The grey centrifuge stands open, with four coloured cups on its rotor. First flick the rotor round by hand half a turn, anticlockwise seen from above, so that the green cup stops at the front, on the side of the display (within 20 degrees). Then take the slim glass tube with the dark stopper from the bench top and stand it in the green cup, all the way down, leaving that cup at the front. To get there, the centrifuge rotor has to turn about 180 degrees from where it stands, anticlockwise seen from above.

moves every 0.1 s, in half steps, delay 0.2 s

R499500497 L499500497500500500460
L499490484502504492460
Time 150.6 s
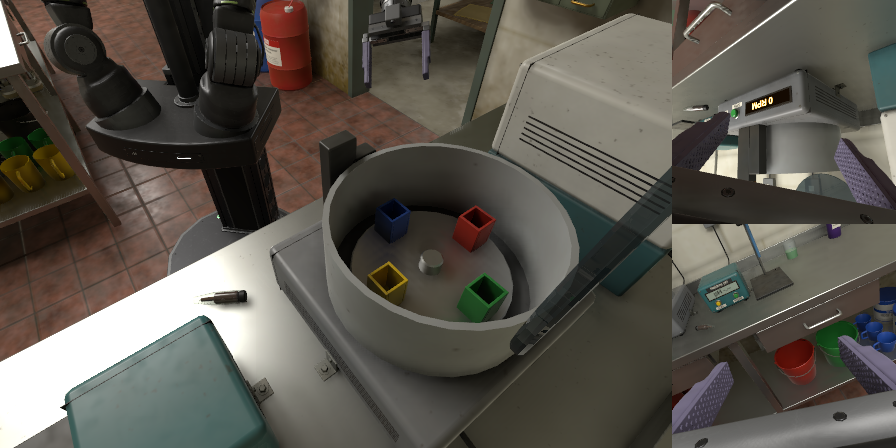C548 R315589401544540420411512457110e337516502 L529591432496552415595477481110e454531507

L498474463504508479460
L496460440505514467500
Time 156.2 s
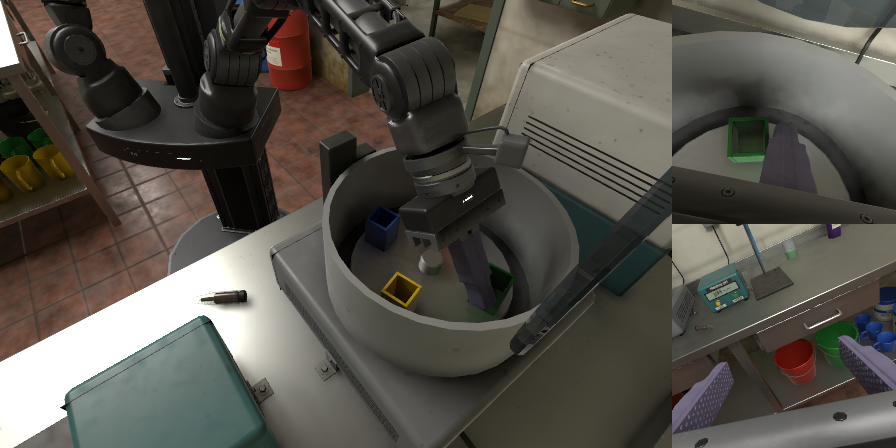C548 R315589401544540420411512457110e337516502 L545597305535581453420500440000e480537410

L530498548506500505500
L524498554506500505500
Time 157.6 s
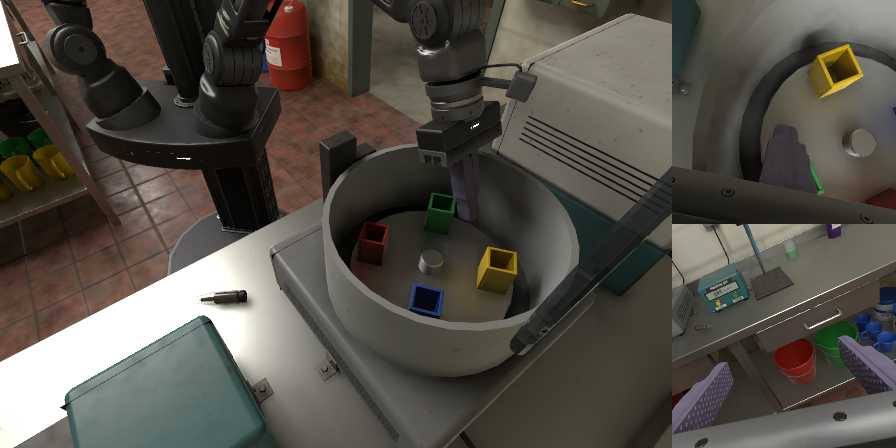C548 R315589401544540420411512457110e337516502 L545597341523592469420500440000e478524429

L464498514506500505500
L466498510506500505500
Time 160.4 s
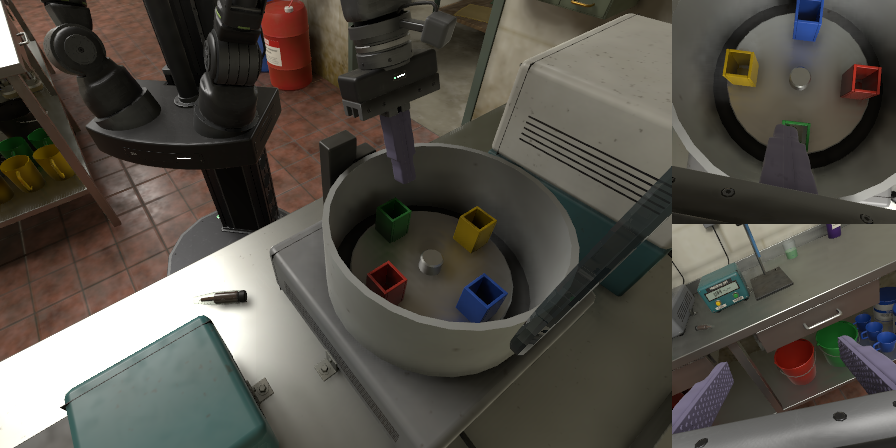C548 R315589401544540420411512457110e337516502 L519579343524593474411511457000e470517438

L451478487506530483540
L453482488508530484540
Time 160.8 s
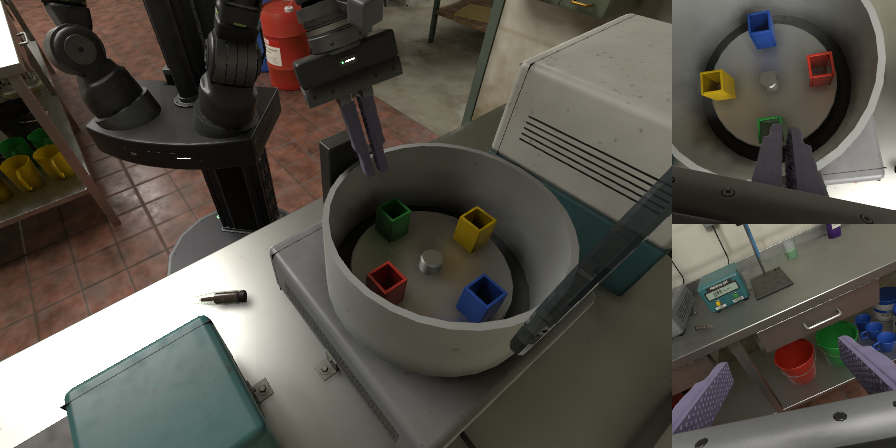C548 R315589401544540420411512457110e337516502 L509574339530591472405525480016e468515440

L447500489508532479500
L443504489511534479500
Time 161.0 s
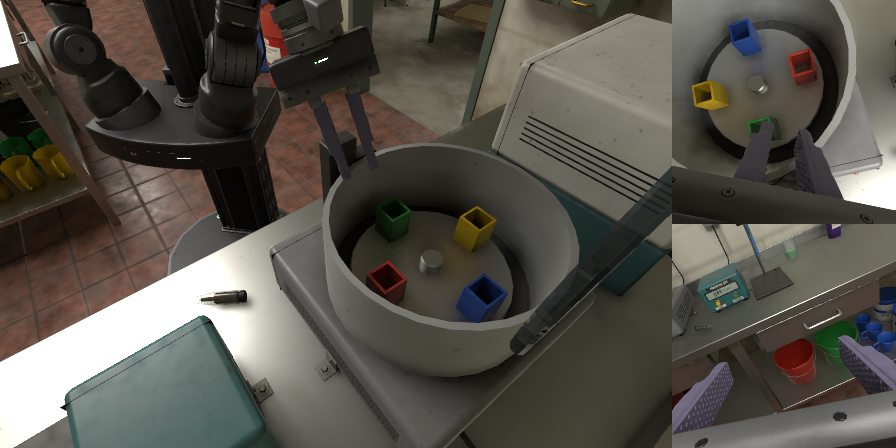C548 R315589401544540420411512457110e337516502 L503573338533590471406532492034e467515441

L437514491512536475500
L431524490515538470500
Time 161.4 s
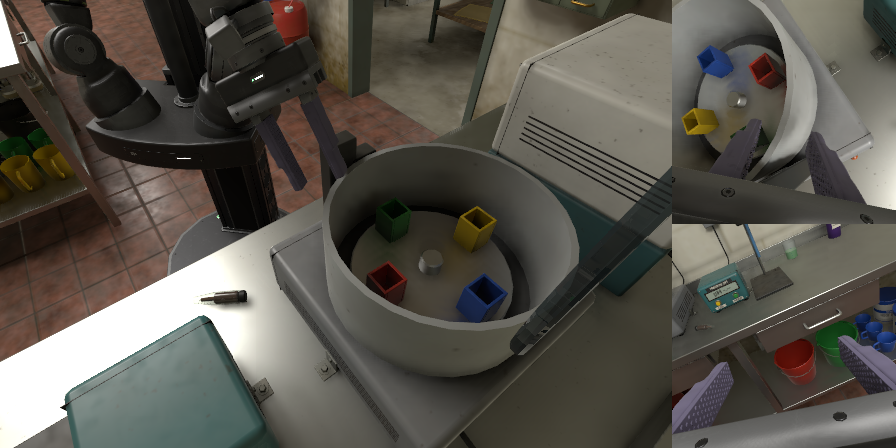C548 R315589401544540420411512457110e337516502 L489576335542585469416549521049e466514441

L422546495525538468500
L418550495528538467500
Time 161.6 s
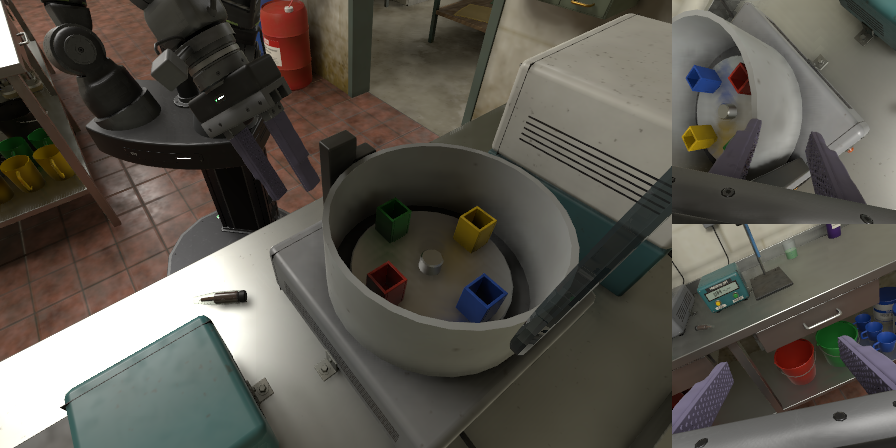C548 R315589401544540420411512457110e337516502 L481580335548582469427557537049e465515438

L418552495529536465500
L419552498530532466500
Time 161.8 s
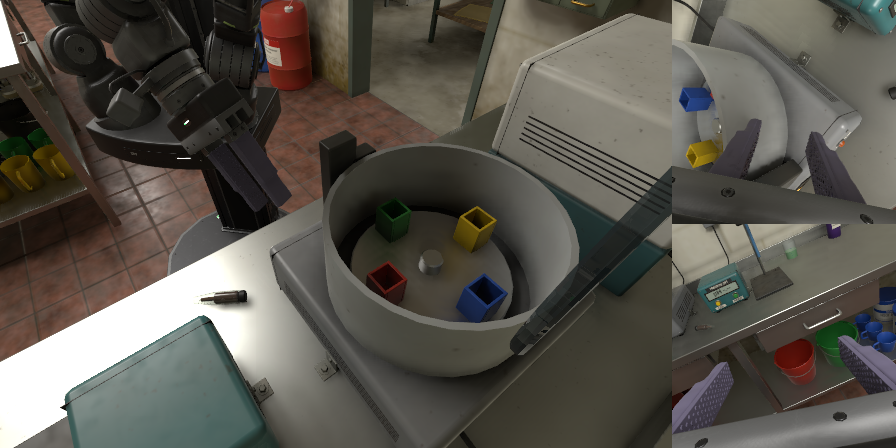C548 R315589401544540420411512457110e337516503 L472586334554579470441561553049e463516432

L426550497530528470500e457520429
L434546498529522474500e432512444
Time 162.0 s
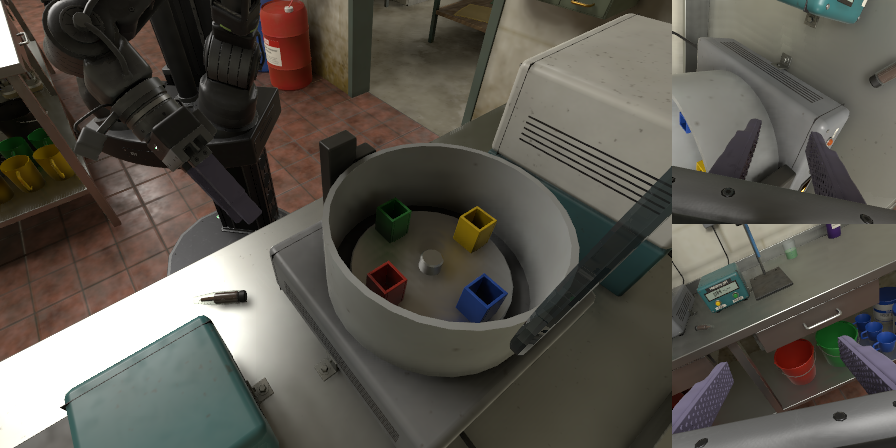C548 R315589401544540420411512457110e337516503 L463592333560574471457561567049e461518424

L434542498529522474500e409508455
L428548498532524471500e385516457
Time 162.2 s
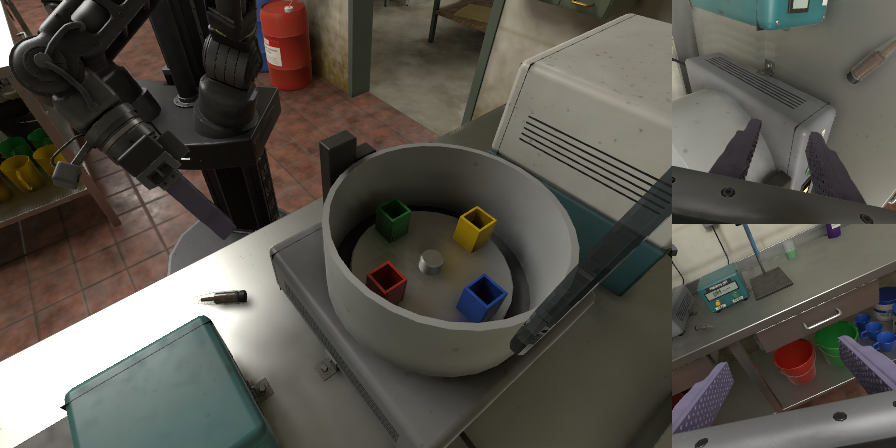C548 R315589401544540420411512457110e337516503 L456597333565571474469556577049e453520418

L421554497536524469500e367528458
L421558497538524468500e355544464
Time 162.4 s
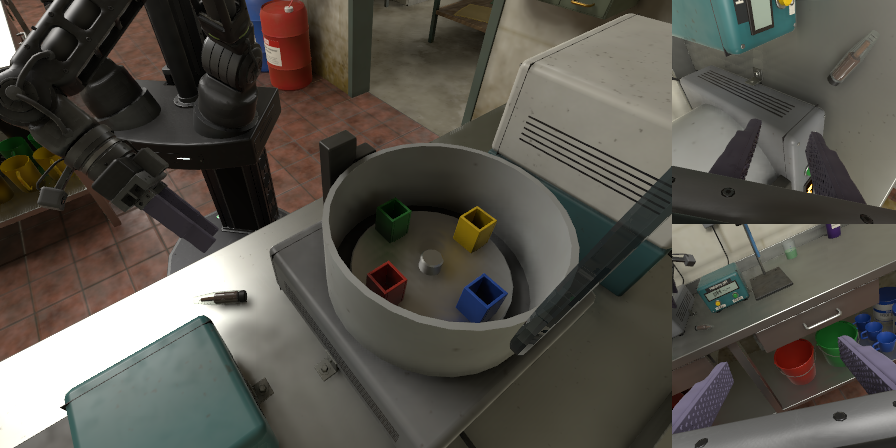C548 R315589401544540420411512457110e337516503 L448603333571567476482549585049e441521413

L428560498539522470500e359558473
L437564496537518474500e372570479
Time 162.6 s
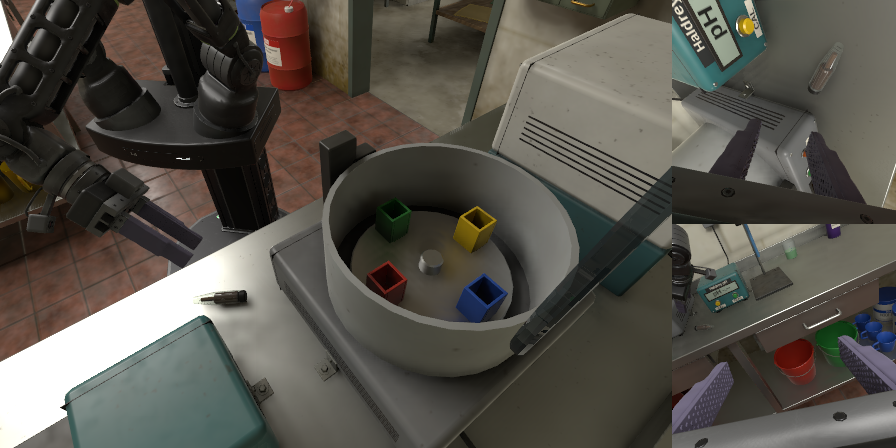C548 R315590401544540420411512457110e337516503 L439609332577561479496537593049e425526409

L457562497531514478500e395570486
L484550496521510486500e432552493
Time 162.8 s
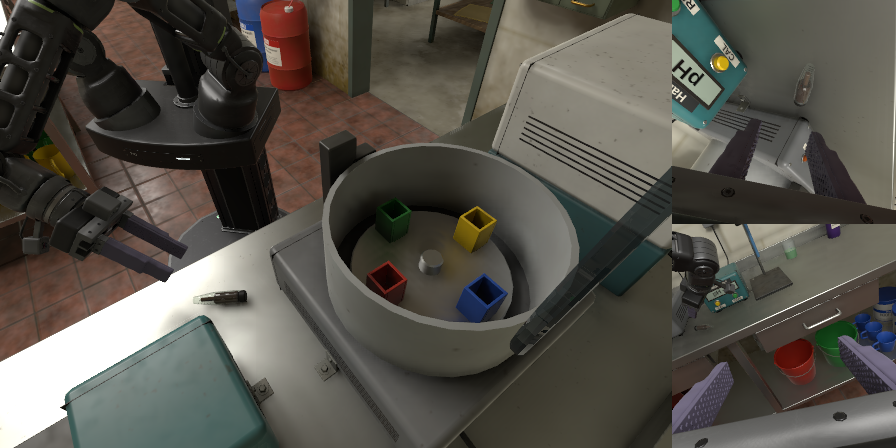C548 R314590401544540420411512457110e337516503 L432616331582555483506523597049e411534406

L502532496509506496500e468528497
L505514498503502499500e488510501
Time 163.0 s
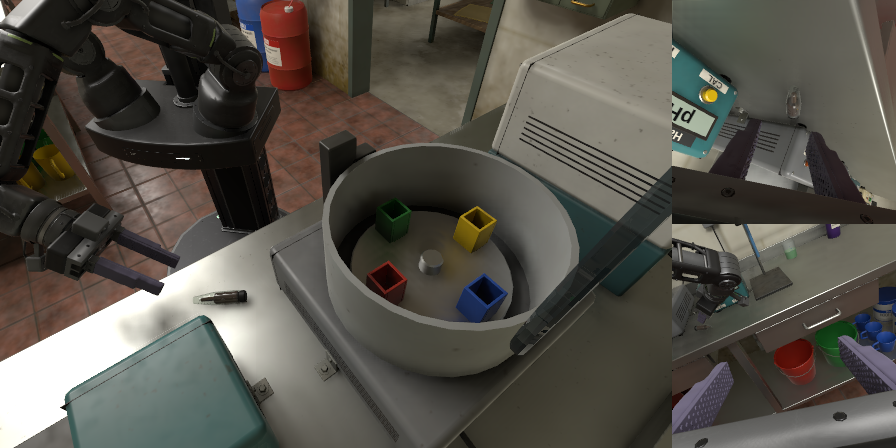C548 R314590401544540420411512457110e337516502 L429622331585551484510513599049e402540405

hold
hold
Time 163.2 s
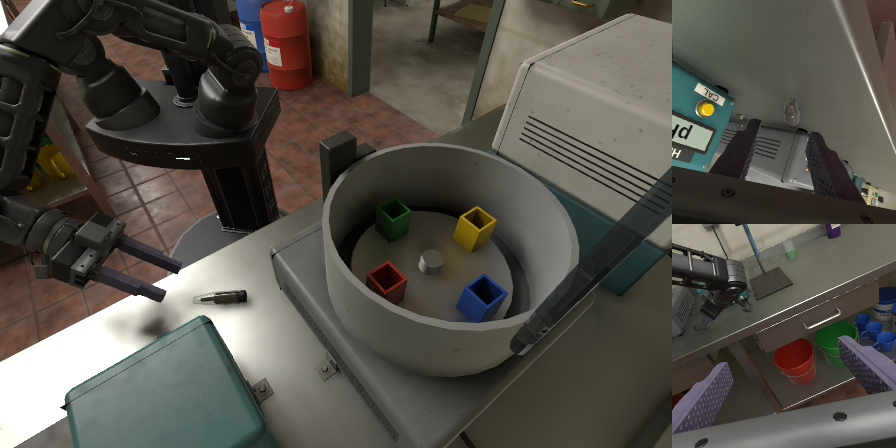C548 R315590401544540420411512457110e337516502 L429624330585551484511512599049e401542405

hold
hold
hold
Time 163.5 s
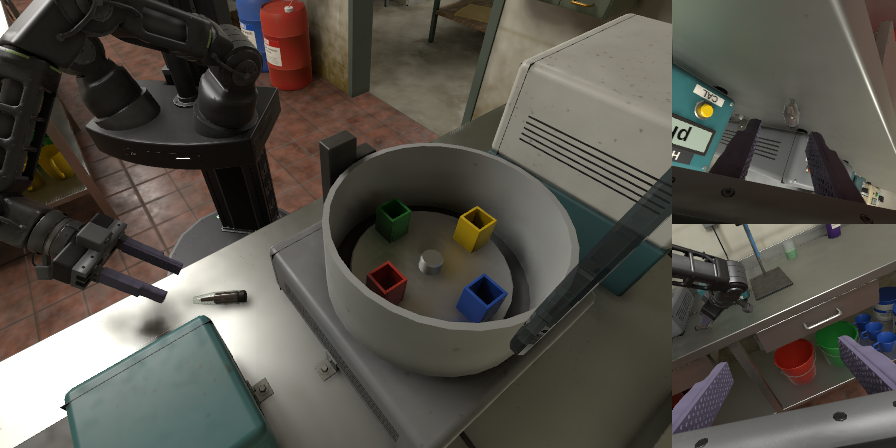C548 R315590401544540420411512457110e337516502 L429624330585551484511512599049e401542405

hold
L504498502
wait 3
L518518500499504502500e496500504
L532534498501506503500e488504505
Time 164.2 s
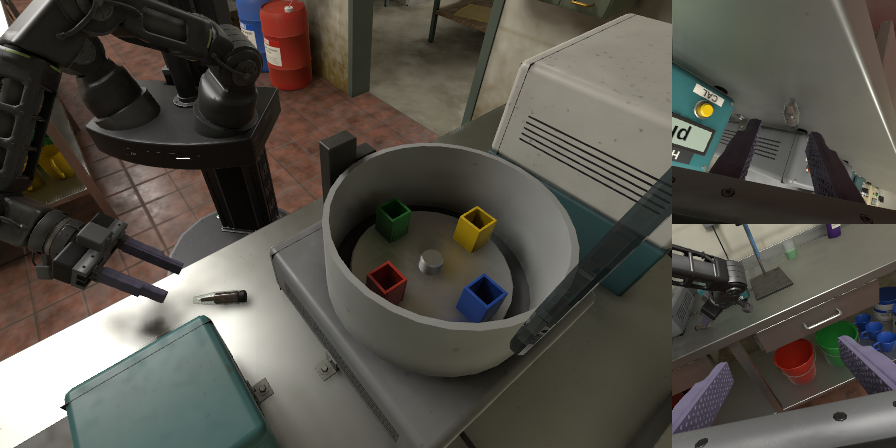C548 R315590401544540420411512457110e337516502 L430624330585551484511512599049e401541405

L535536497500506500500
L530534497500504500500
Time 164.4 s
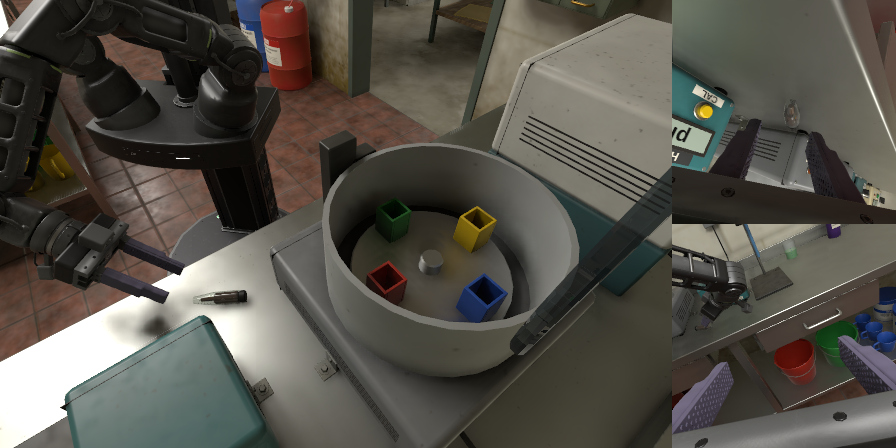C548 R315590401545540420411512457110e337516502 L432627330584551483513512598049e400542406

L525528499
L519518498
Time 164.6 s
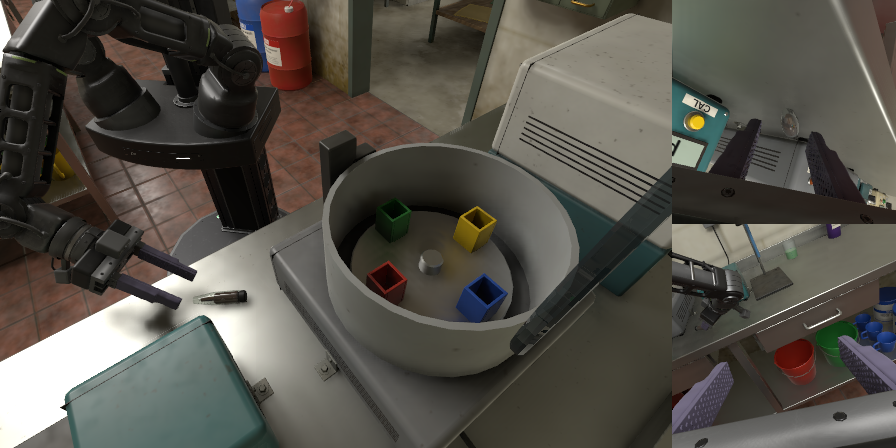C548 R315590401544540420411512457110e337515502 L435631330584551481515512598049e399543405

L512508499499502502500
L504502502
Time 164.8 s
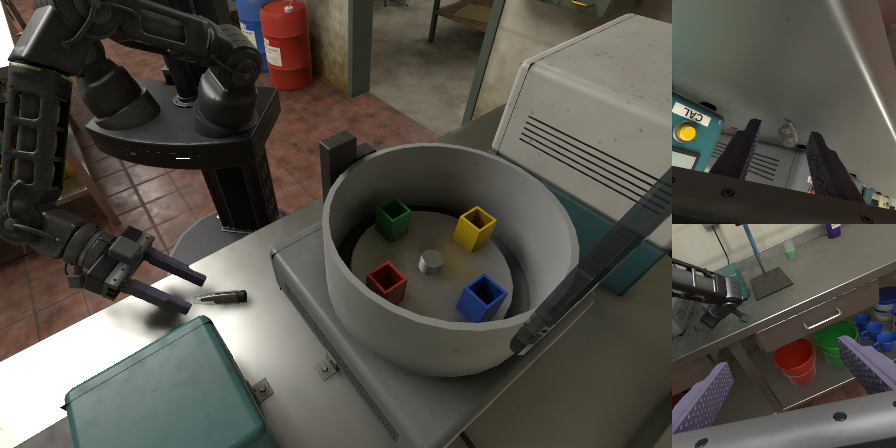C548 R315590401544540420411512457110e337515502 L438634329584551481515511598049e399544404

hold
hold
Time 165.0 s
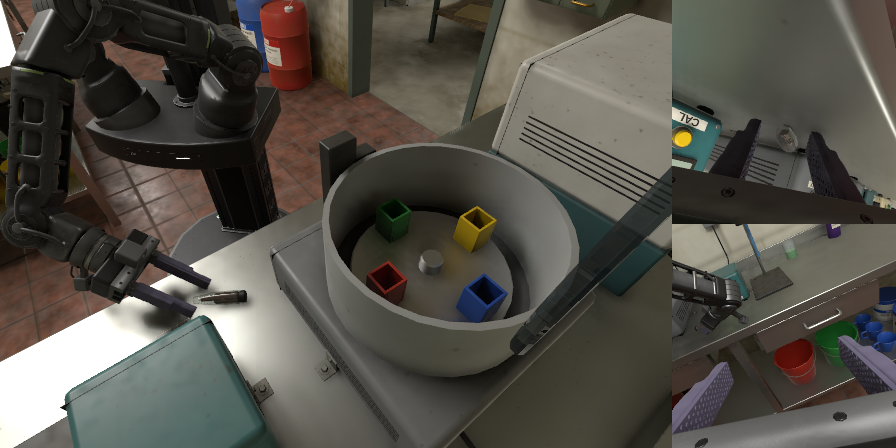C548 R315590401544540420411512457110e337515502 L439634329583552480516512598049e400543404

L502498501500500500467
hold
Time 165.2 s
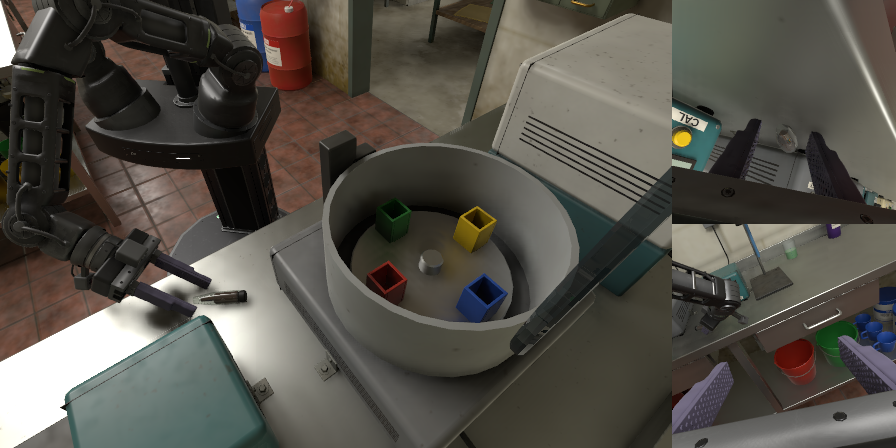C548 R315590401544540420411512457110e337515502 L438634329583552480516512598049e400543404

hold
hold
hold
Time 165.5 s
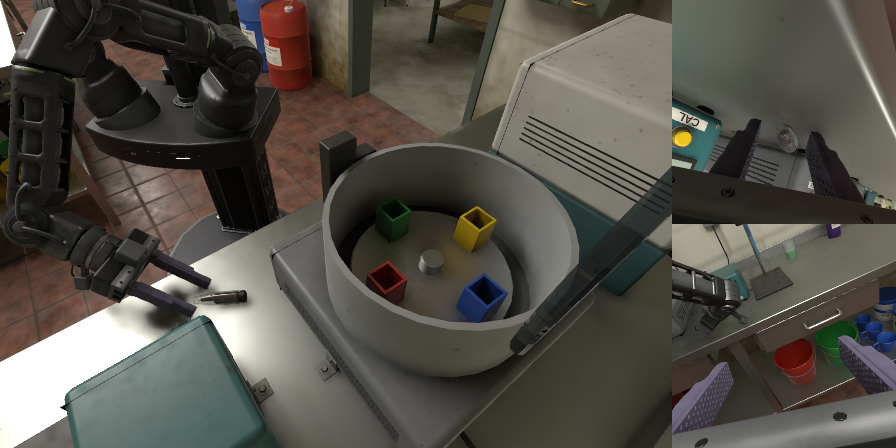C548 R315590401544540420411512457110e337515502 L439634329583552480516512598043e400543404

hold
hold
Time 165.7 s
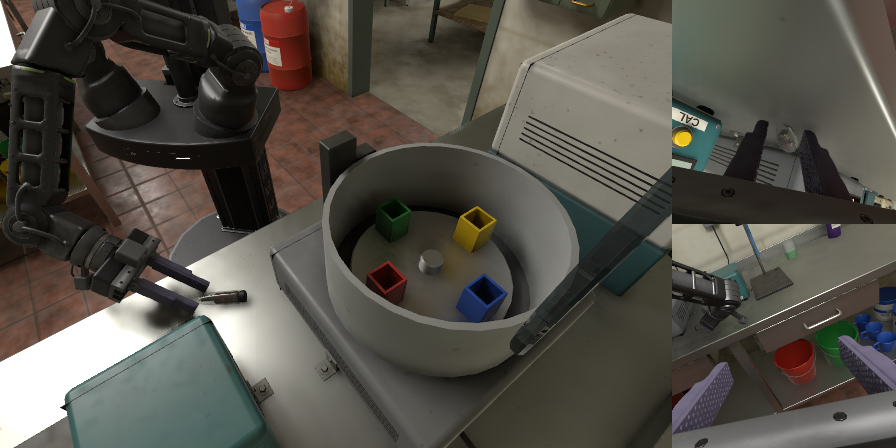C548 R315590401544540420411512457110e337515502 L439634329583552480516512598025e400543404

hold
L502496501
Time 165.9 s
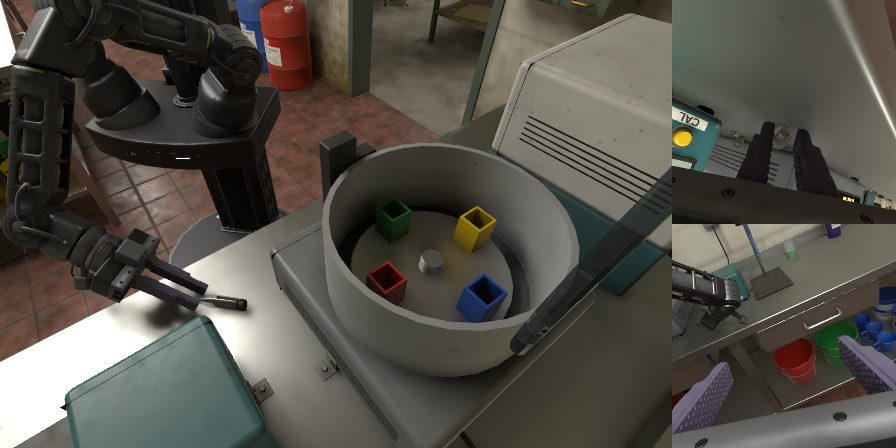C548 R315590401544540420411512457110e337515502 L439634329583552480516512598021e400543404

L499474502497498501500
L498446504493496501500
L507422504483492507500
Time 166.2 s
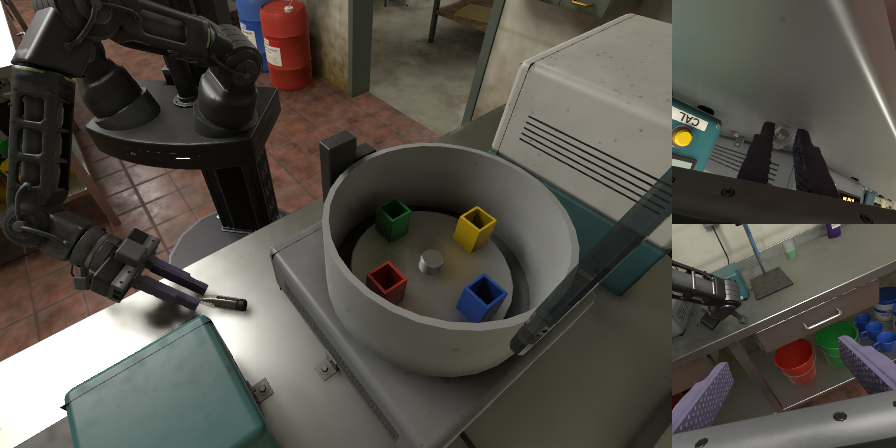C548 R315590401544540420411512457110e337515502 L439633329583552480516512598021e400542405

L521406502471486513500
L531400500462480514500
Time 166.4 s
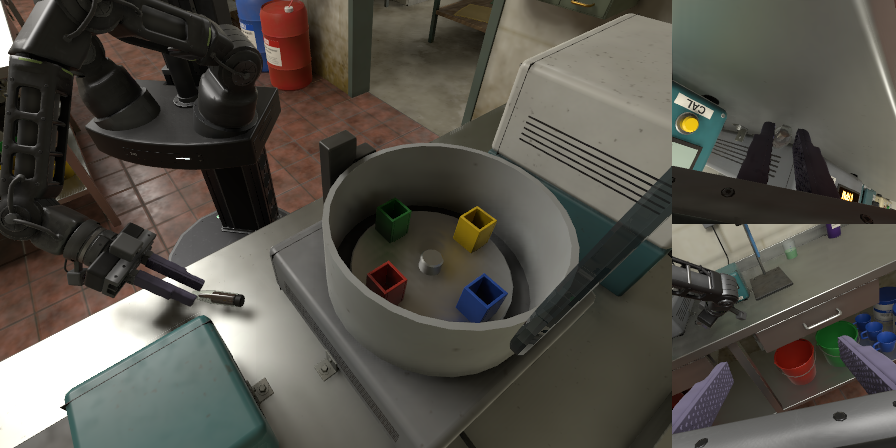C548 R314590401545540420411512457110e337515502 L438627329583552480514516598021e402537408

L538402499459478515500
L541404498456478516500
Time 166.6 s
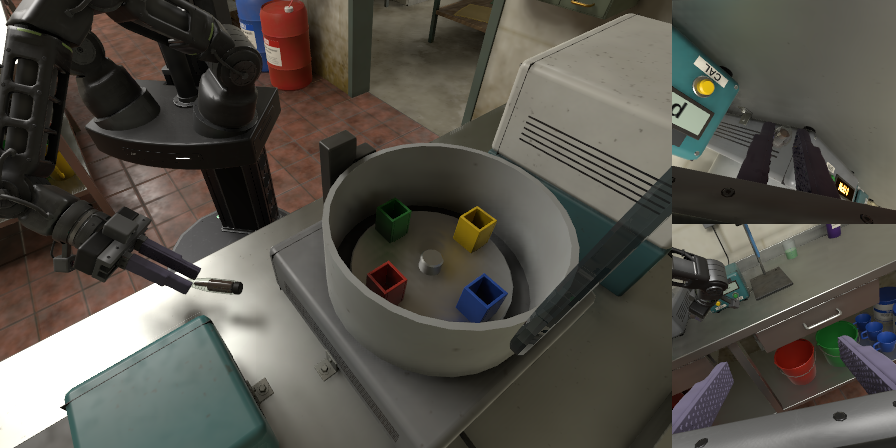C548 R315590401545540420411512457110e337515502 L441616329581554478507529596021e407530413

L543406499455476518500
L545406500454474520500
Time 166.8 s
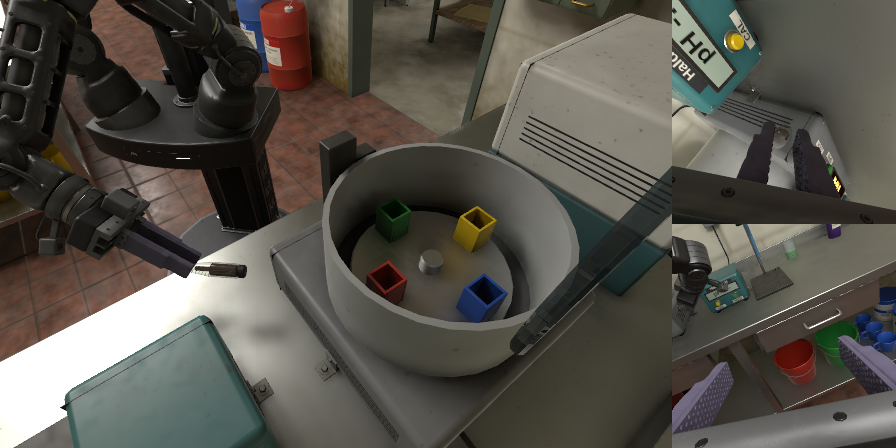C548 R315590401545540420411512457110e337515502 L445605329580556476496544590021e412524418

L549408500455472522500e546466543
L551412501455472522500e548472539
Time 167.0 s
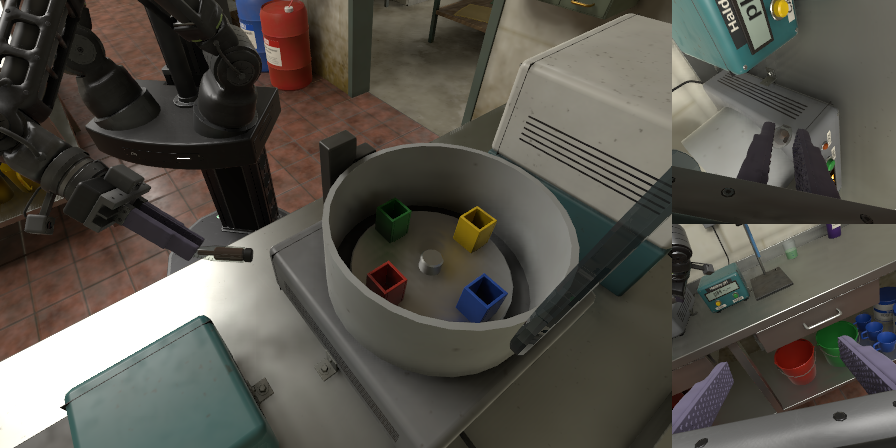C548 R315590401545540420411512457110e337515502 L450595329578557473484558580021e418519422

L553414502455472522500e551474537
L555420503457470523500e553478533
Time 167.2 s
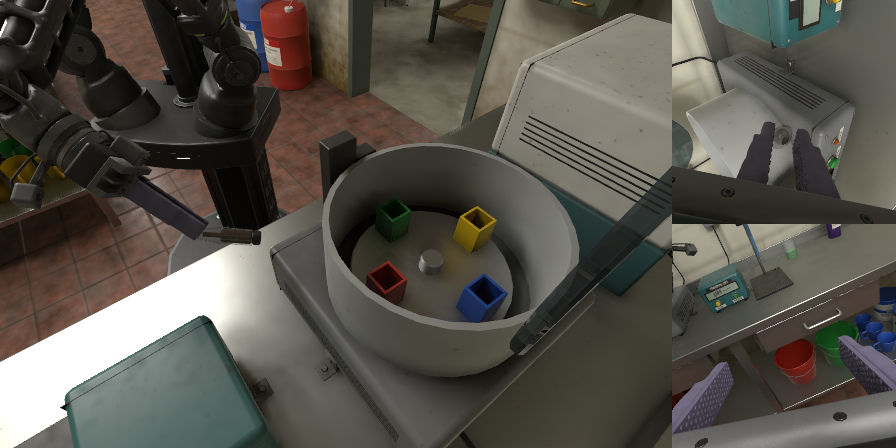C548 R315590401545540420411512457110e337516502 L455585329575560471471569566021e423516427

L556426503456470525500
L560432505458468526500
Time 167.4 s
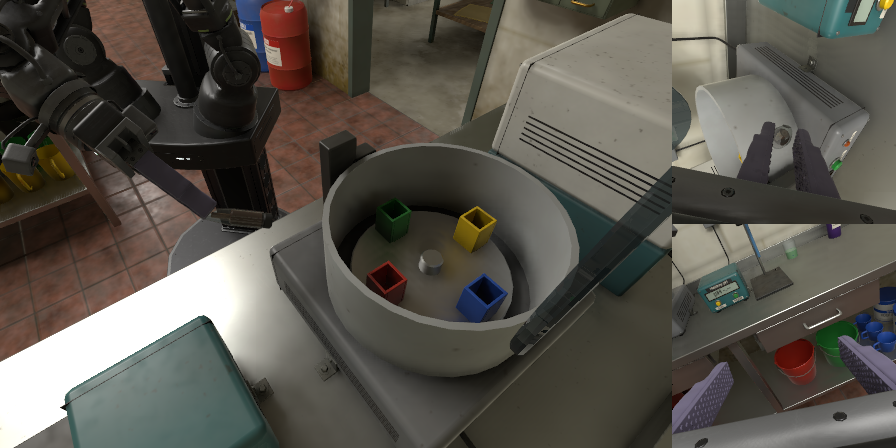C548 R315589401545540420411512457110e337516502 L461576329573561469457575550021e430513431

L561440508460468527500
L564450510462468528500
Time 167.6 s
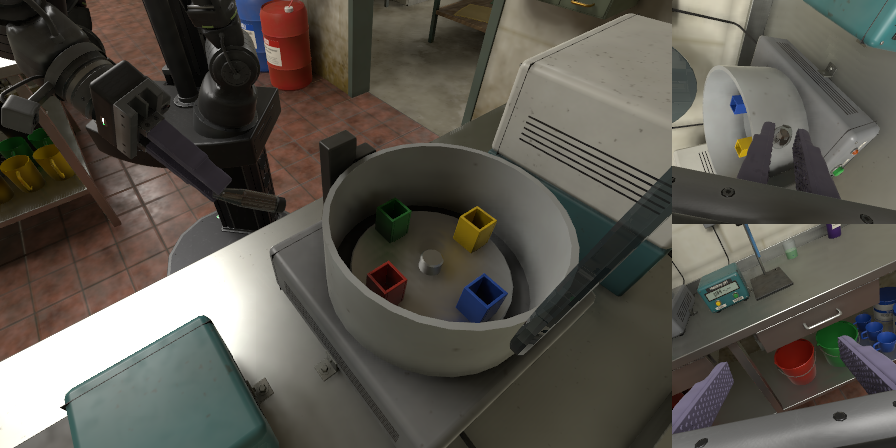C548 R315589401545540420411512457110e337516502 L467568329570563467445577531021e437512434

L566458511463466529500
L567468513464466531500
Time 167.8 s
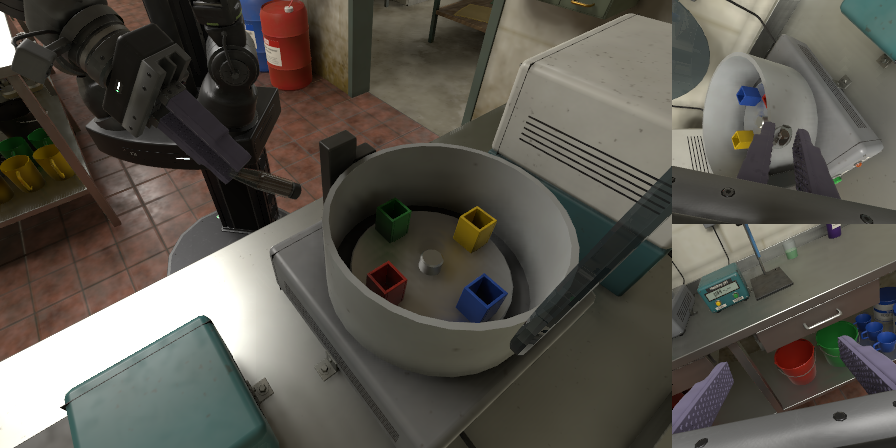C548 R315589401545540420411512457110e337516502 L474562330567566466434574512021e444511437

L570476517466466532500
L573486519469464531500
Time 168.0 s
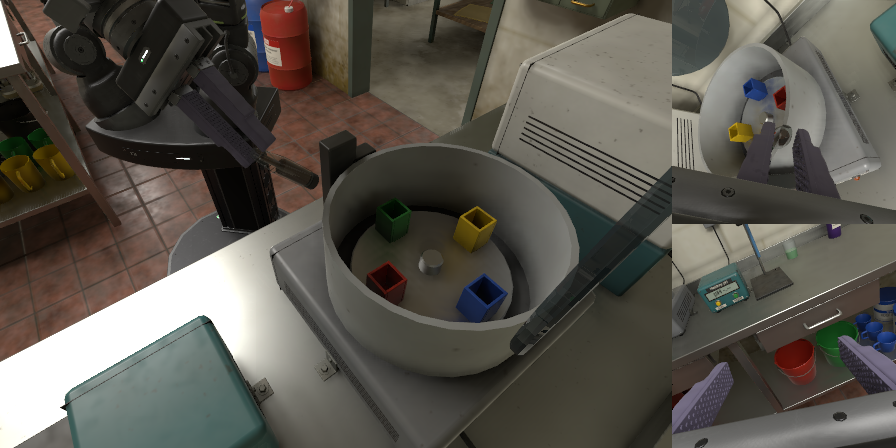C548 R315589401545540420411512457110e337516502 L481557331564569465425566493021e451511439

L573498520471462532500
L573506523472462533500e588530517
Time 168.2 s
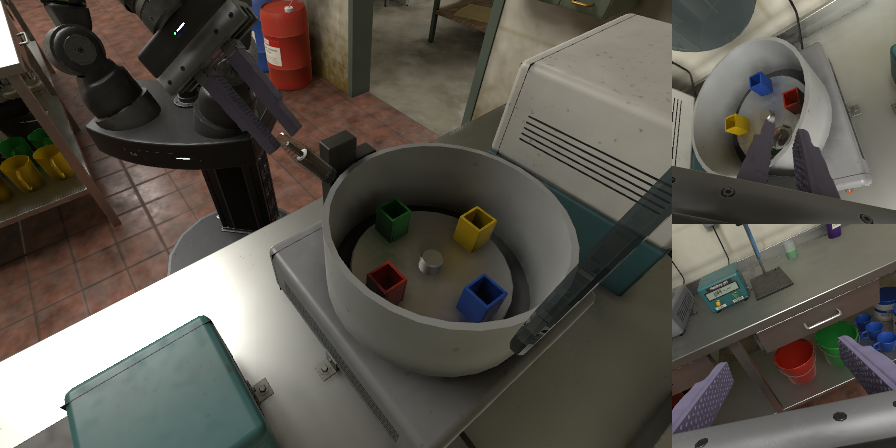C548 R315589401545540420411512457110e337516502 L489555333559572464419554475021e462513441

L577512525474462534500e556520523
L576520527474460534500e530512526
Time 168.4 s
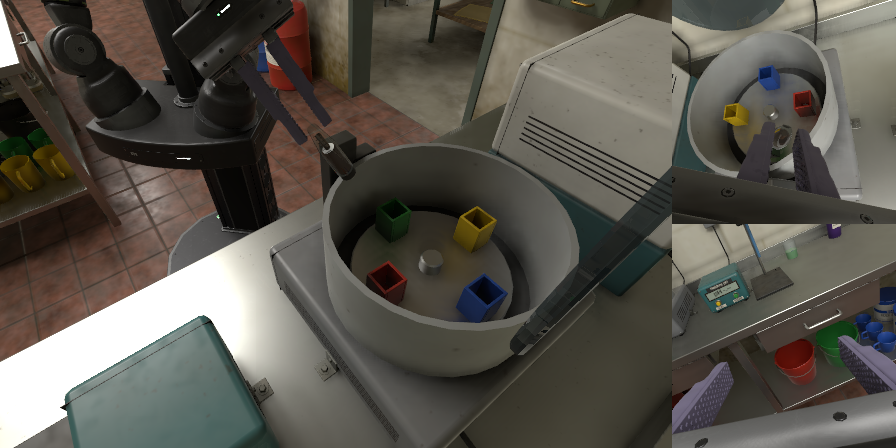C548 R315589401545540420411512457110e337516502 L497556335555576464418539458021e472517443

L573530525477460533500e517506524
L563546522481466529500e517506520
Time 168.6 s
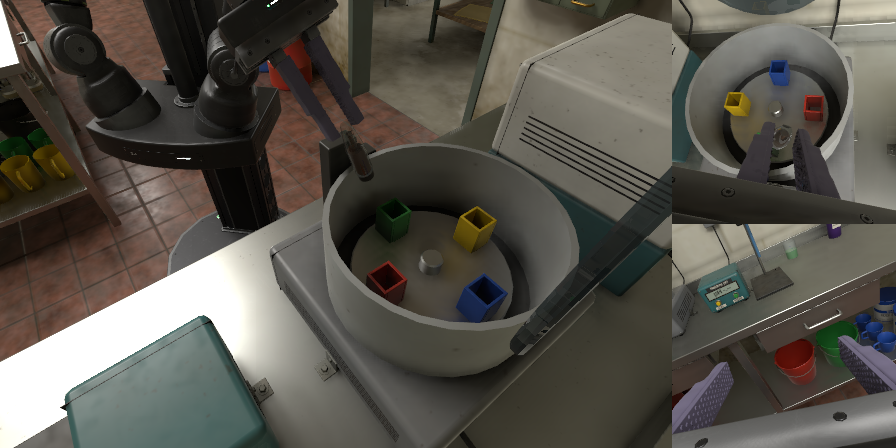C548 R315589401545540420411512457110e337516502 L506557338550579465422524443021e476518446

L547556517487474522500e521510517
L528552512492484512500
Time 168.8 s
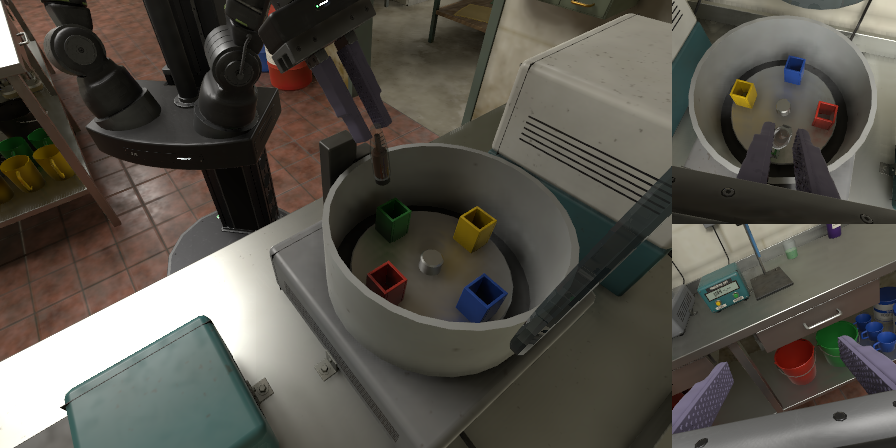C548 R315589401544540420411512457110e337516502 L514561341545582465429509430021e478519448

L507540504
L497520501500500500500
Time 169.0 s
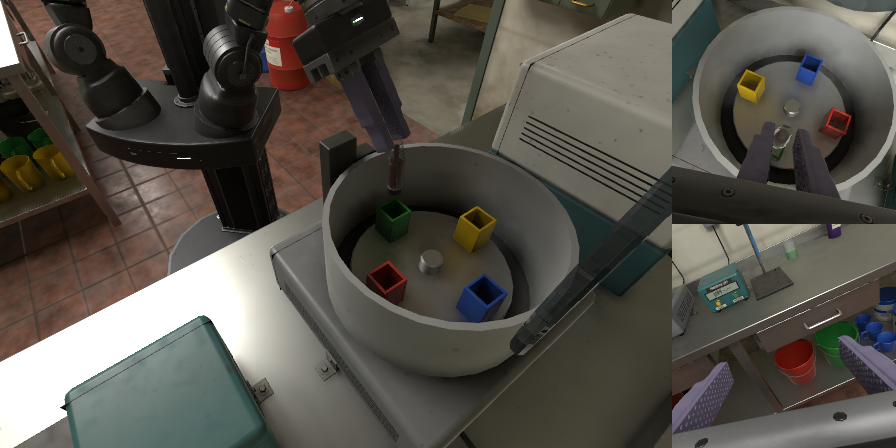C548 R315589401544540420411512457110e337516502 L518568342542584465435501424021e480520450

hold
hold
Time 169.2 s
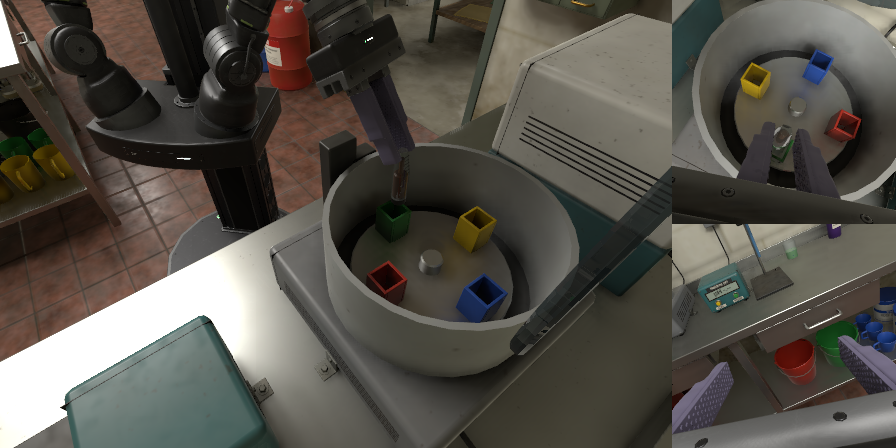C548 R315589401544540420411512457110e337516502 L519572342542584465436500423021e480520450

hold
hold
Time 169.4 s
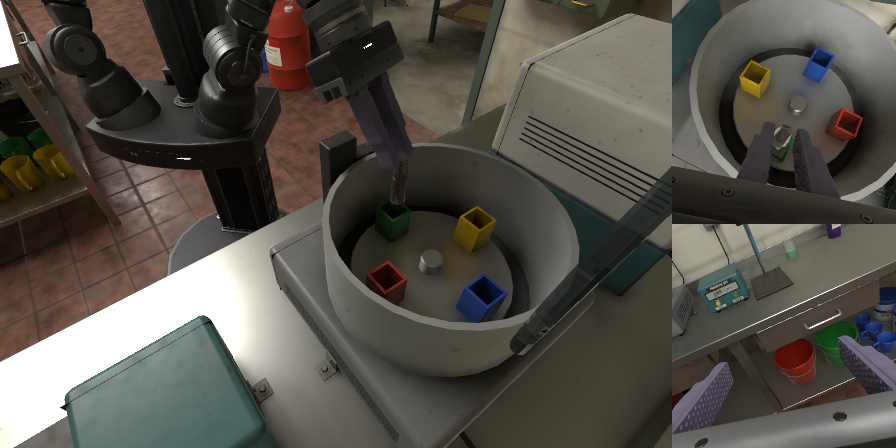C548 R315589401544540420411512457110e337516502 L519572342542584465436500423021e480520450

hold
L497498501
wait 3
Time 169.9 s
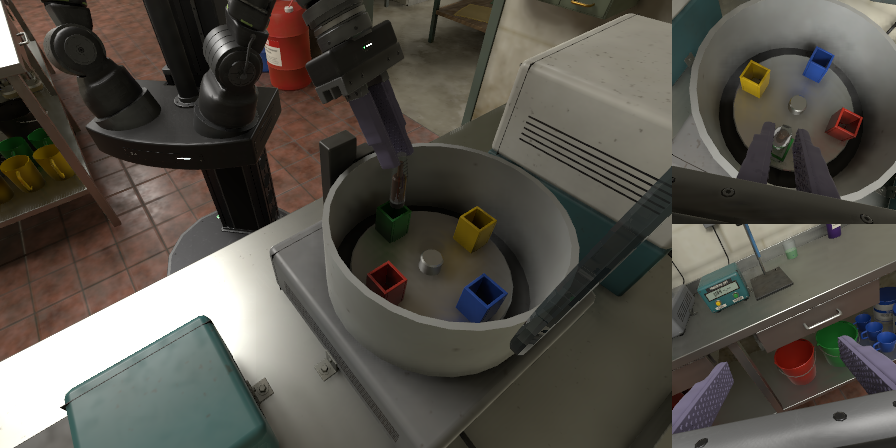C548 R315589401544540420411512457110e337516502 L518572342542584465436500423021e480520450

L498502499
L498506499497498501500
L498508499
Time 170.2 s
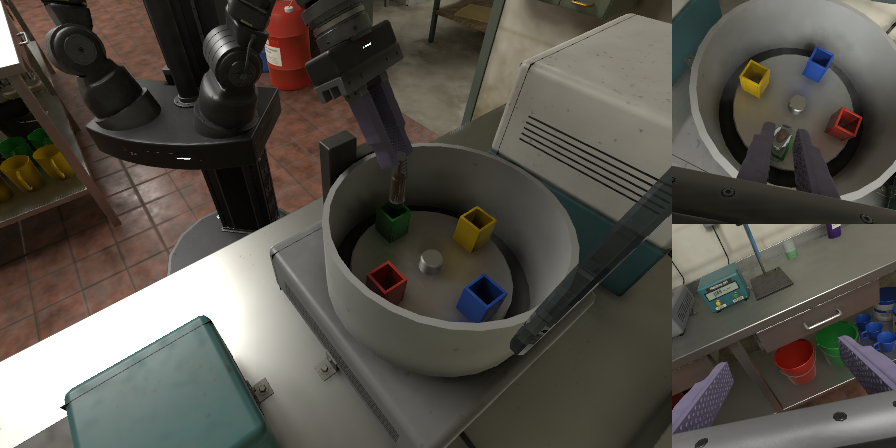C548 R315589401544540420411512457110e337516502 L518572342542584465436500423021e480520450

L500508500
L500510500
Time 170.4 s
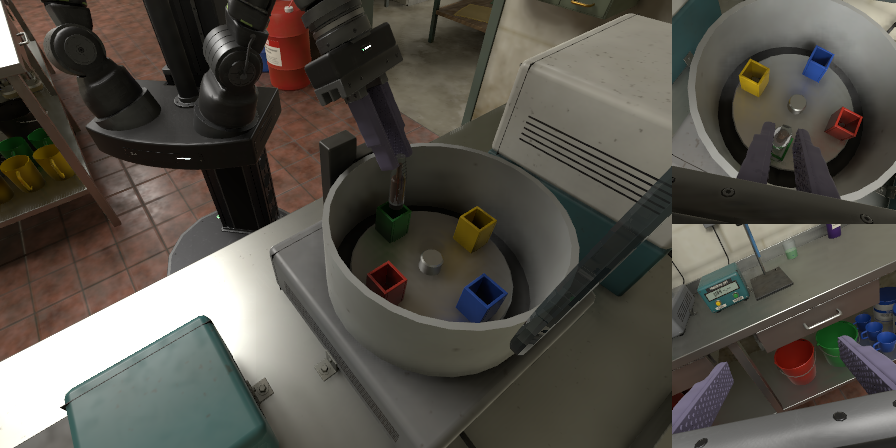C548 R315589401544540420411512457110e337516502 L518573342542584465437499423021e480520450

L499510502
L499510502
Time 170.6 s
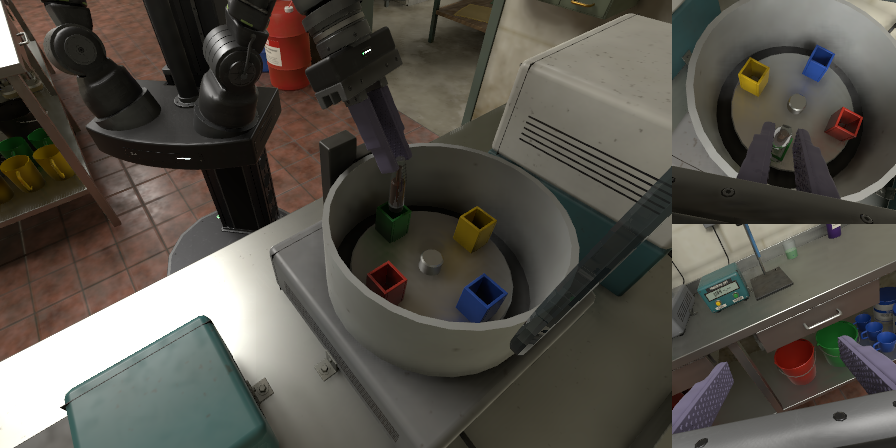C548 R315589401544540420411512457110e337516502 L518574342542584464437499423021e480520450

L500510500
L500510500
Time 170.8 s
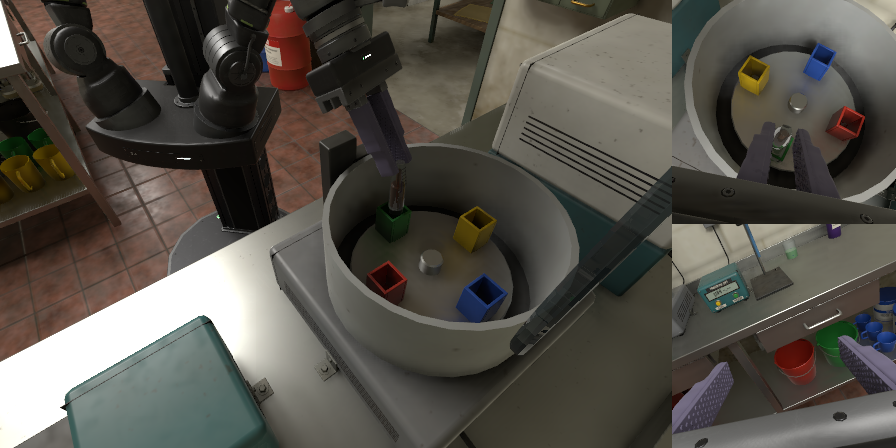C548 R315589401544540420411512457110e337516502 L518576342542584465437499423021e480520450

L497508501
L497508501
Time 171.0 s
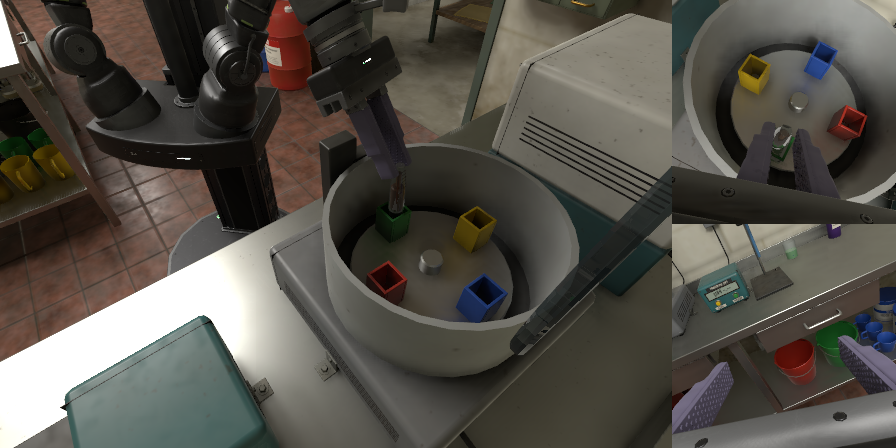C548 R315589401544540420411512457110e337516502 L519577342542584464437499423021e480520450

L499510502
L499510502
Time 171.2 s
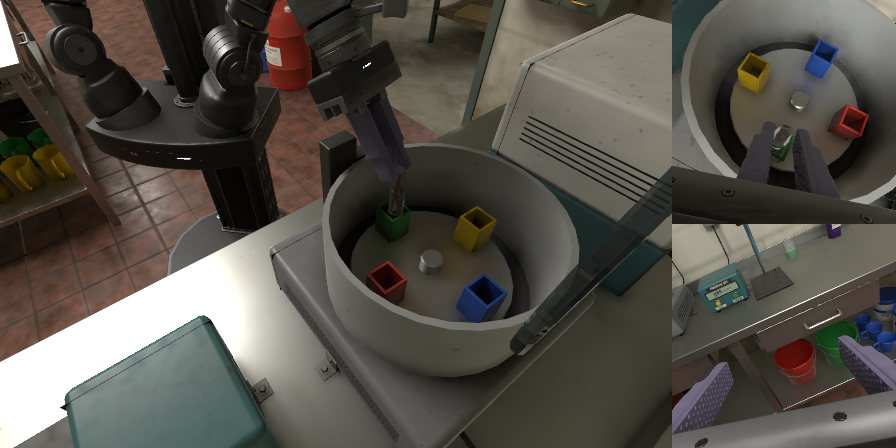C548 R315589401544540420411512457110e337516502 L518578342542584464437499423021e480520450

L500510500
L500510500
